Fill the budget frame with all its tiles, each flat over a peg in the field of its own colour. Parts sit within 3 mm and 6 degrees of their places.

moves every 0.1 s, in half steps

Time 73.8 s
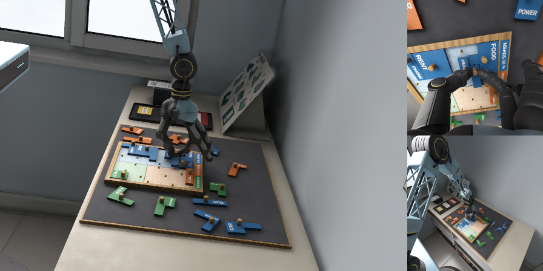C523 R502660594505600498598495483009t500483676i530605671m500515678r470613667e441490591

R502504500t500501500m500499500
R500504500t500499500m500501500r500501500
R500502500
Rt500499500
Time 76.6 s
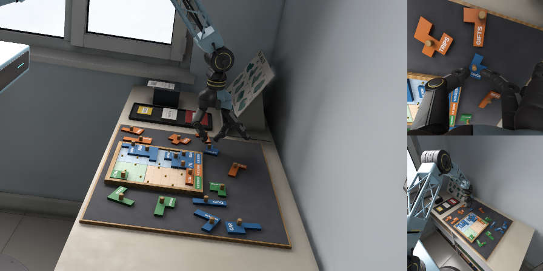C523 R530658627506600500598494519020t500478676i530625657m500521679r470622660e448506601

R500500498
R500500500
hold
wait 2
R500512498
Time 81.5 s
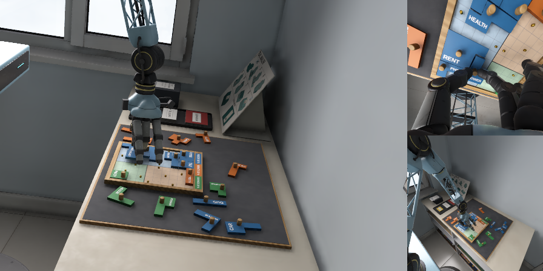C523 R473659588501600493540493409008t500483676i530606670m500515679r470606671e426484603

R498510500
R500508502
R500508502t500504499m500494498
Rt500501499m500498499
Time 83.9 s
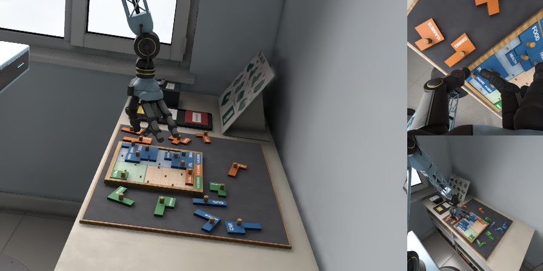C523 R471654614505600494578493438020t500477676i530624657m500521678r470619662e416481611

R493520570502462500500
R496522542502476500500
R501516526502486500500
R498508510
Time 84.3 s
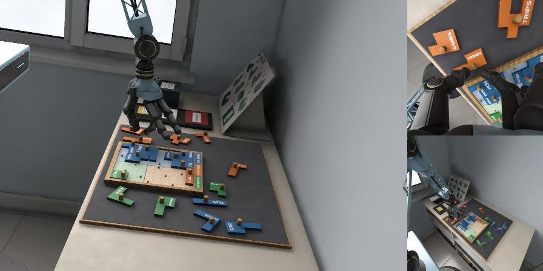C523 R471658623506600496587493452020t500477676i530624657m500521678r470619662e416484615

R500504504500498500500
hold
hold
hold
hold
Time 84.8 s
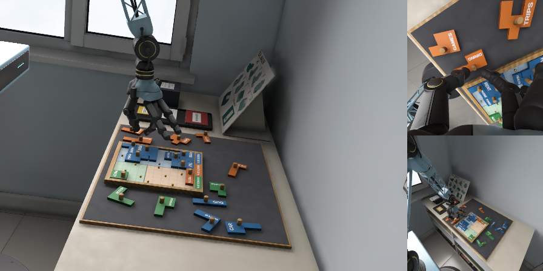C523 R471658623506600496587493452020t500477676i530624657m500521678r470619662e416485615

hold
R500512500
R500524498502500500500
R500530498
R502522498t500501500m500498500r500505495
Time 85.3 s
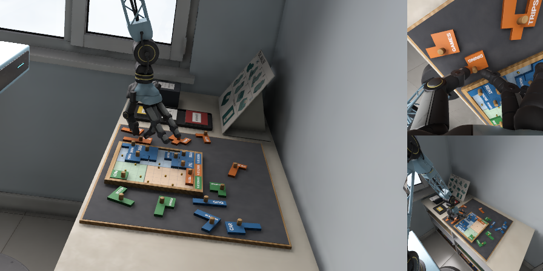C523 R471662623506600496587493452020t500477676i530624657m500521678r470619662e420487615

R500514500t500504500m500495500
R500508500
Rt500504500m500495500
Rt500504500m500495500
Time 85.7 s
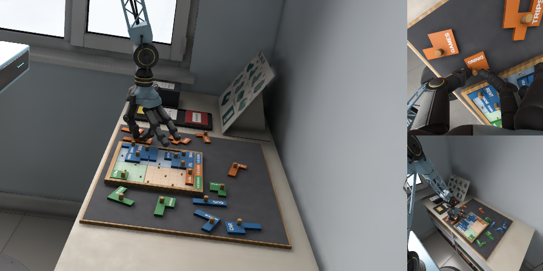C523 R471664623506600496587493452012t500481676i530624657m500516678r470619662e421488616

R500500500t500504500m500495500
Rt500499500m500499499
R500496500t500502499i500498502m500494497r500504496
R500490500t500503499i500494505m500493497r500501500
R500476500i500493506m500494498r500498501
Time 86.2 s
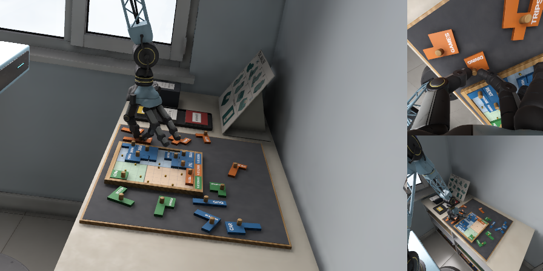C523 R471663623506600496587493452009t500481676i530622659m500514678r470619662e420488615

R500464498500498500500i500492506r500497502
R506454490500490500500i500492506r500494505
R515454477500480500500i500492506r500492506
R530466457498464500500i500492505r500494504
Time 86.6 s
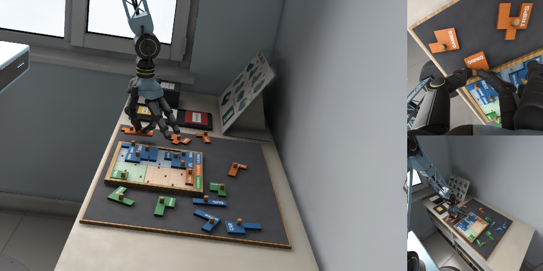C523 R472655621506600497590493458009t500482676i530613666m500514678r470613666e417482611

R541482442498450500500i500493504r500499500
R549494432498442500500r500499500
R551496428500440500500t500504498r500496502
R549498428500440502500
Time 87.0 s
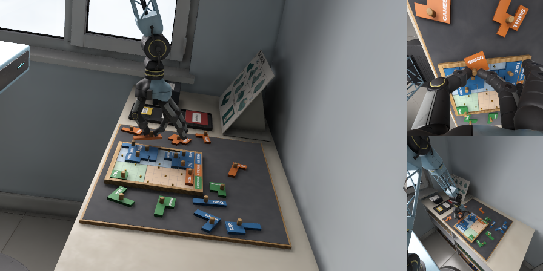C523 R481652608507600498600493495009t500482676i530606670m500514678r470609669e426479597

R549500430500438502500
R551500430500438500500
R551498430500440500500e544504412
R549498430500440500500e540508412
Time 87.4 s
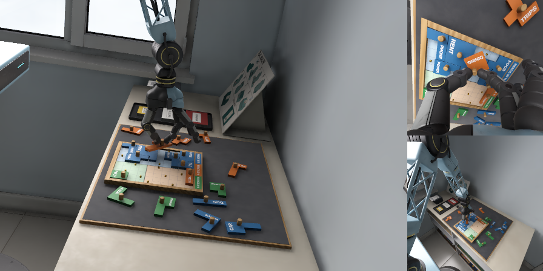C523 R491652594506600501593494537009t500482675i530606670m500514678r470606670e436480578

R549500430500440502500e538510408
R551500428500438500500
R553500426500438500500
R549502432500442500500
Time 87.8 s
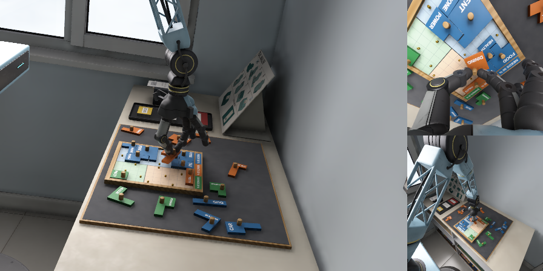C523 R501652580504600504568494573009t500482675i530606670m500514678r470606670e444482560

R541504442500450500500
R530508459500462500500
R517514473500476500500
R509518486500488500500
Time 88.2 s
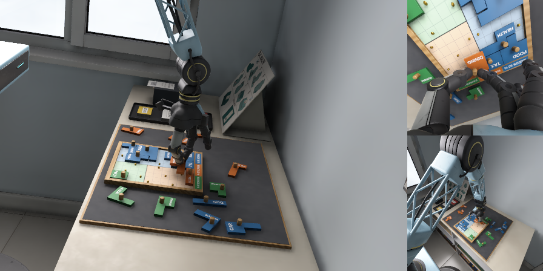C523 R508654571503600505545495589009t500482675i530606670m500514678r470606670e448486547

R506512494
R502506498500498500500
hold
hold
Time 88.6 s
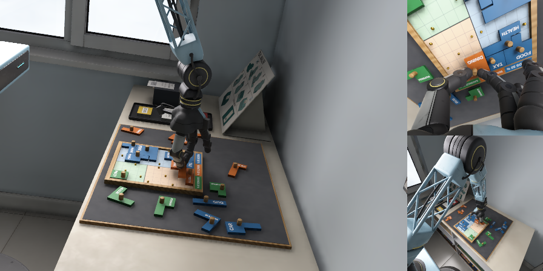C523 R508656570502600505543495590009t500482675i530606670m500514678r470606670e449488546

hold
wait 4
R500506502
R502514502500502500500
R500518502
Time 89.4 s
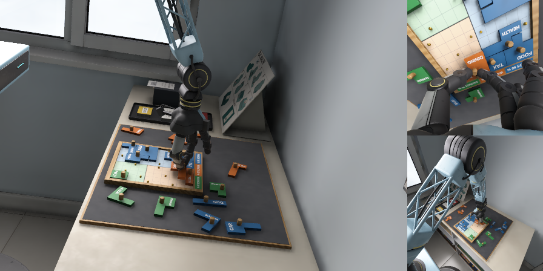C523 R509658570502600505543495590009t500482675i530606670m500514678r470606670e450489547

R500514500
R498510500
R500510500
R502510502
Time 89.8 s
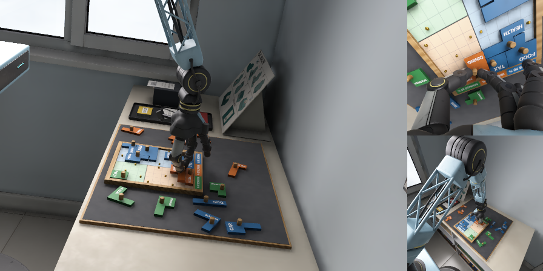C523 R509660570502600505543495590009t500482675i530606670m500514678r470606670e452490547

R502508502500498500500t500503499m500496499r500499501
Rt500501500m500499500r500499500
R500504500t500499500m500501500r500500499
Rr500501499
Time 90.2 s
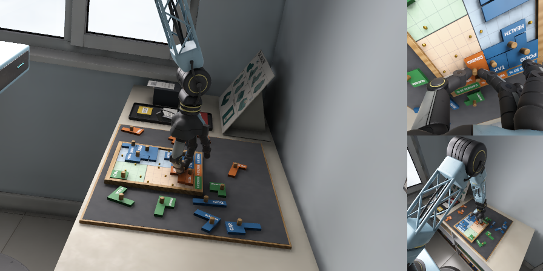C523 R509661571502600505543495590011t500481676i530606670m500515678r470605670e452491547

Rt500499500
Rt500499500m500501500r500501500
Rt500497500m500503500
Rt500496500m500503500
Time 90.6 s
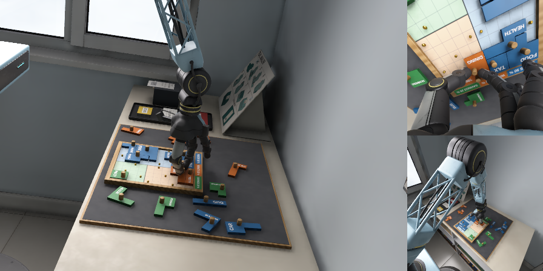C523 R509661571502600505543495590014t500479676i530606670m500517678r470607670e453492547

Rt500497500i500502499m500503500r500502499
R500498500t500499500i500510494m500503500r500509494
R500490500i500513492r500512491
R500482500i500513491r500512491
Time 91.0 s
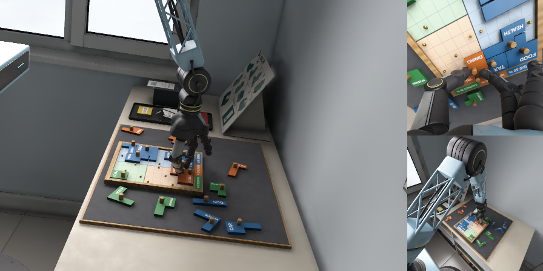C523 R509660571502600505543494590020t500477676i530617663m500520678r470616663e452491547

R500472500i500509493r500509493
R500468500500502500500i500505495
R508472506500508500500i500503497r500504497
R521480513500516500500i500503497
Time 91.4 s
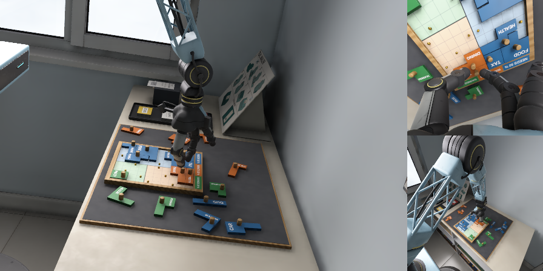C523 R510654571503600505546494589020t500477676i530621661m500520678r470624657e449487547

R541492526500530500500
R560498537500544500500
R578500548500556500500i500505496
R589500558500566500500
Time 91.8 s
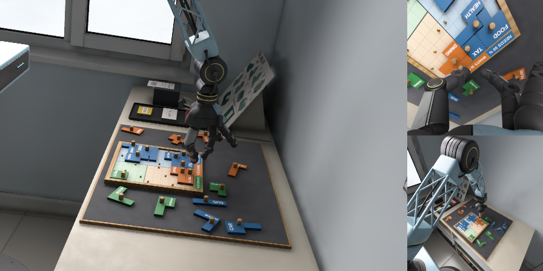C523 R523654579504600504572495569020t500477676i530623658m500520678r470625657e452491556

R595500562500570498500i500503497
R595500562500570498500
R591498556500566498500
R582500548502560498500
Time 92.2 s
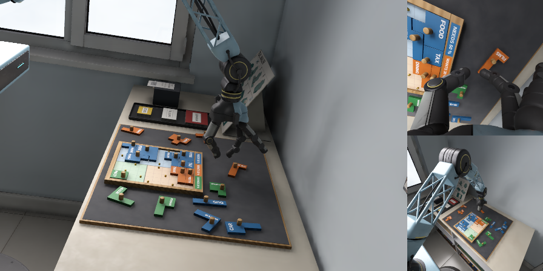C523 R541654591505600501596495528020t500477676i530625656m500520678r470625657e457501572

R566510539500548496500
R549520530500536496500
R531522521500524498500
R519518511502514498500
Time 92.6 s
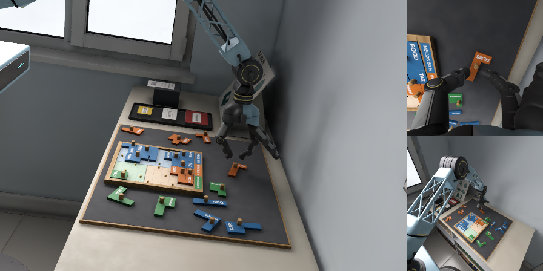C523 R551657597506600500600494504020t500477676i530625656m500520678r470625657e460511581

R508510504500506498500
R504504502500502498500
hold
hold
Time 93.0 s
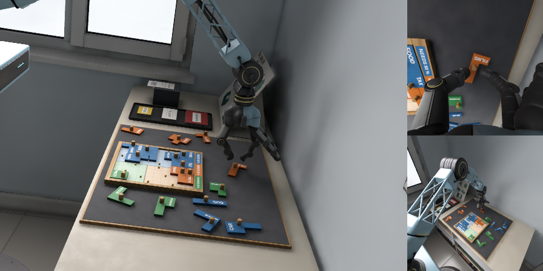C523 R551658597507600500600493503020t500477676i530625656m500520678r470625657e461513582

hold
hold
hold
R500512498
R500524498
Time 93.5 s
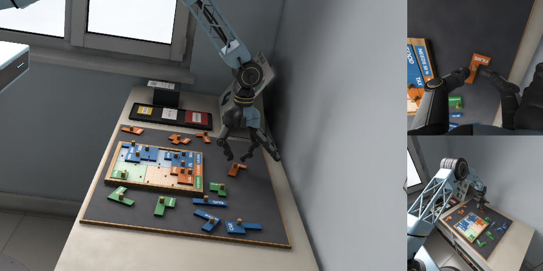C523 R551660597507600500600493503020t500477676i530625656m500520678r470625657e461513581

R500530498
R500524500t500502500m500498500
R500514500t500505500m500495500
Rm500495500
